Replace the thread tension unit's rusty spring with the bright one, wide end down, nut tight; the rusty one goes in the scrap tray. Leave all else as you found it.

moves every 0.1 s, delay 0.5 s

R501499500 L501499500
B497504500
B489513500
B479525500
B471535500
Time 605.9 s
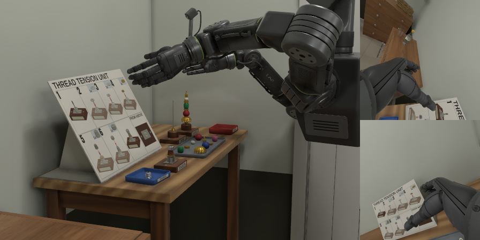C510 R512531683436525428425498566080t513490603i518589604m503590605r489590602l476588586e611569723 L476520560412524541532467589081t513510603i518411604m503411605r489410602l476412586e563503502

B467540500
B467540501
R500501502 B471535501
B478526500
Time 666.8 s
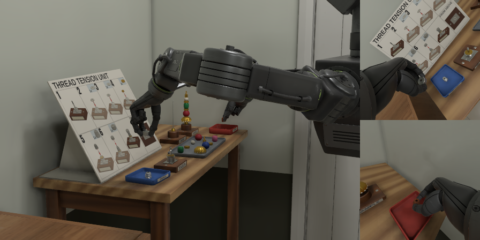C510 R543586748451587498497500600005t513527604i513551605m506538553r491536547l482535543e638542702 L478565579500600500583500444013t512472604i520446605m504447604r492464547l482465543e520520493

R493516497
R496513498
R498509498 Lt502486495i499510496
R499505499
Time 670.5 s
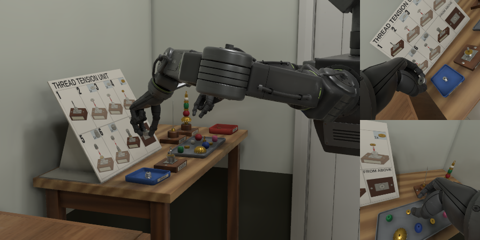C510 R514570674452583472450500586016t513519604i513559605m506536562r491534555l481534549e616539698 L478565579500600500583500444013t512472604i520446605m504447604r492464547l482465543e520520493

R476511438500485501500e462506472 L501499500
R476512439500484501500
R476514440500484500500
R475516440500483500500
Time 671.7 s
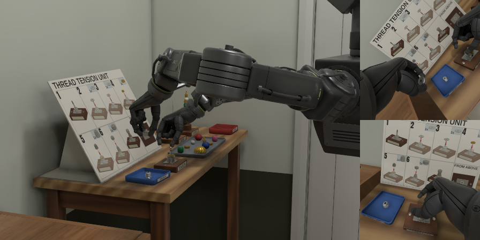C510 R488581612473583452413501549016t513519604i513559605m506536562r491534555l481534549e579544672 L478565579500600500583500444013t512472604i520446605m504447604r492464547l482465543e520520493

hold
hold
hold
hold
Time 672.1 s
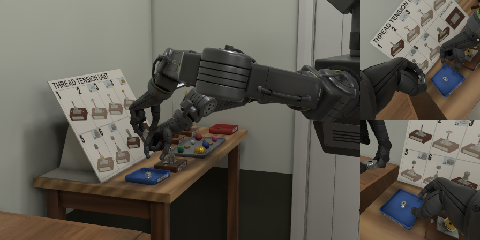C510 R482586599480584449407500536016t513519604i513559605m506536562r491534555l481534549e572547661 L478565579500600500583500444013t512473604i520446605m504447604r492464547l482465543e520520493

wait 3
R501503497
R499508493
R498513489
R497515486
R497515486500500500500
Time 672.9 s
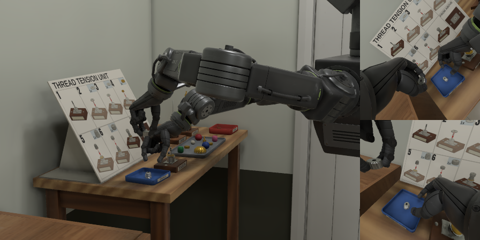C510 R481587598481584449406500535016t513519604i513559605m506536562r491534555l481534549e571548660 L478565579500600500583500444013t512473604i520446605m504447604r492464547l482465543e520520493

R497514488
R499511491
R499507495e497501492
R501504497
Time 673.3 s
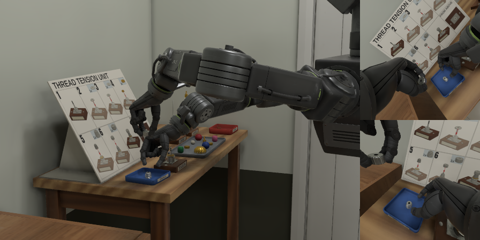C510 R480590596481584449406500535016t513519604i513559605m506536562r491534555l481534549e571549658 L478565579500600500583500444013t512473604i520446605m504447604r492464547l482465543e520520493

hold
hold
hold
Rt500502500i500498500l501499501
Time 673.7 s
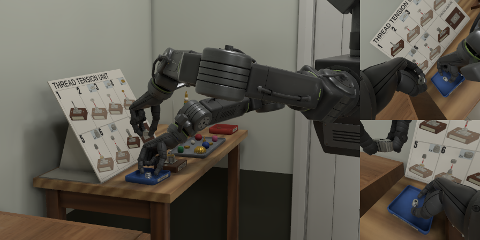C510 R479595592481584448406500535016t513519604i513559605m506536562r491534555l481534549e569552653 L478565579500600500583500444013t512473604i520446605m504447604r492464547l482465543e520520493

Rt500505500i500496500
Ri500496500
Rt500504500i500496500
Rt500504500i500496500
Ri500496500
Rt500503500i500495500
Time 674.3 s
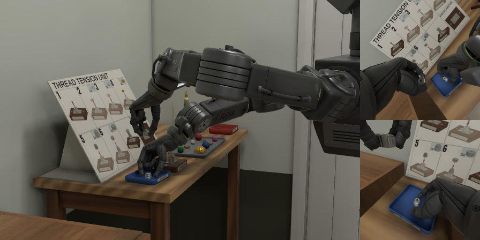C510 R479596591481584449406500535016t513519604i513559605m506536562r491534555l481534549e569552652 L478565579500600500583500444013t512473604i520446605m504447604r492464547l482465543e520520493

Ri500499500
Rt500504499i501496499
Rt500508497i501492497m500500498r500500498l500500498
R501498500t501512496i502488496m500500497
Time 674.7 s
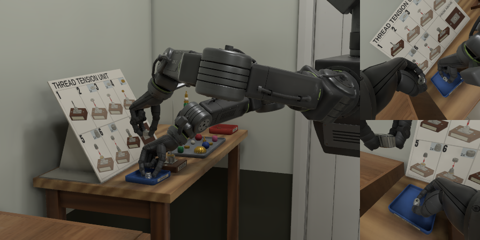C510 R479596591481584449406500535008t513524604i513554605m506536562r491534555l482533550e569552652 L478565579500600500583500444013t512473604i520446605m504447604r492464547l482465543e520520493

R501493500r500500497l501500498
R501487500m500500497l501501498 Lm501507497
R502481500m500500497r500500498
R502479500r500500498l500500498
R502484500m500500497r500500498l500500498
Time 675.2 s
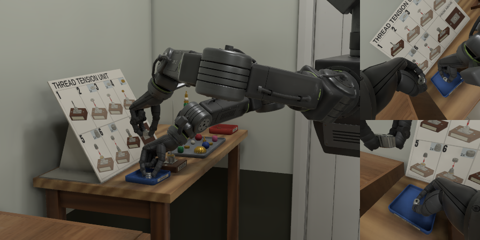C510 R479596591481584449406500535005t513526604i513552605m506536562r491534555l482533550e569552652 L478565579500600500583500444013t512473604i520446605m504447604r492464547l482465543e520520493

hold
Rm500500497r500500498l500500498
hold
hold
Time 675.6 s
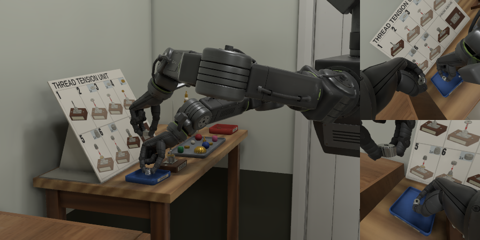C510 R478592591481584449406500535004t513527604i513551605m506536558r491534552l482534547e569550653 L478565579500600500583500444013t513473604i520446605m505447604r492464547l482465543e520520493

R506492510m500501499r500501498l500501499
R511485520499500500500
R517478533498500501500e514489534
R521476542
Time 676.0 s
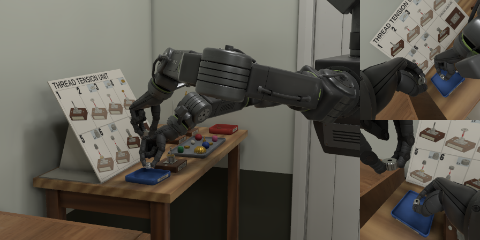C510 R478589591481584449406500535004t513527604i513551605m506536555r492534550l482534545e569548653 L478565579500600500583500444013t513473604i520446605m505447604r492464547l482465543e520520493

R525478549
R528483552
R528489551
R525494546501500499500e527493534
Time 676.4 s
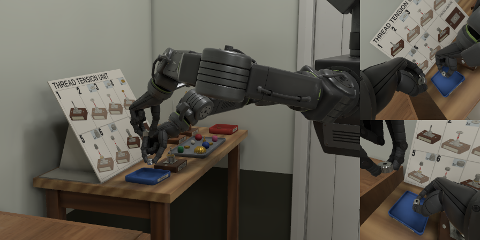C510 R480586595481583448406500535005t513527604i513551605m506537553r492535548l482534543e570548656 L478565579500600500583500444013t513473604i520446605m505447604r492464547l482465543e520520493

R520498536
R514499525
R509500514501500499500
R505500507
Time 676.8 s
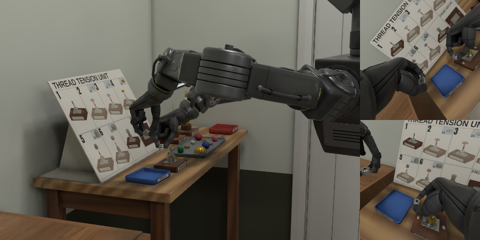C510 R488579610480583447406499535005t513527604i513551605m506537553r492535548l482535543e578544671 L478565579500600500583500444013t513473604i520446605m505447604r492464547l482465543e520520493

R503500503
hold
hold
hold
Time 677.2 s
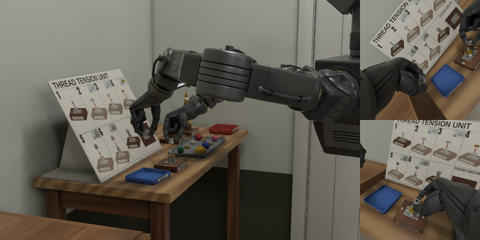C510 R494579622480583448406500535005t513527604i513551605m506537553r492535548l482535543e586543680 L478565579500600500583500444013t513473604i520446605m505447604r492464547l482465543e520520493

hold
R500500497
R499500493
R498501491
R498502491
R498503493
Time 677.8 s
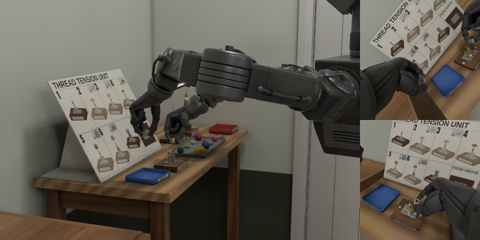C510 R495579623481584449407500536005t513527604i513551605m506537553r492535548l482535543e587543682 L478565579500600500583500444013t513473604i520446605m505447604r492464547l482465543e520520493

R499504494
R500505497
R501505499
R501505500
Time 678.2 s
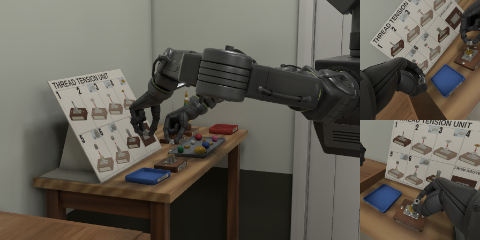C510 R494579621481584449406500535005t513527604i513551605m506537553r492535548l482535543e586543680 L478565579500600500583500444013t513473604i520446605m505447604r492464547l482465543e520520493

hold
R502502500t502511497r500501499
hold
hold
